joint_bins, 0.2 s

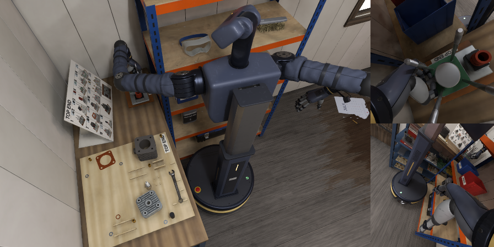R joints 72 143 -118 115 124 -70 -132, 17 -466 61, 0 0 -100, 13 99 0, 96, tips 15 -12 123, 21 106 124, 4 106 125, -13 107 122, -28 104 102. L joints 60 57 -61 64 88 -93 -74, 502 471 60, -25 39 -89, -11 90 42, 3, tips 18 -33 106, 18 -58 107, 6 -45 63, -10 -43 55, -22 -42 51. Torso joints 750. Base. Camera -614 347 1135, 55 -9 -83, -22 -97 -4

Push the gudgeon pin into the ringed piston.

128 128 128 128 128 128 128 255 128 128 128 128 128 128 128 128 128 128 128 128 128 128 128 128 128 128 128 128 128 128 0 128 131 130 127 125 130 128 128 128 128 128 128 128 128 128 128 128 128 128
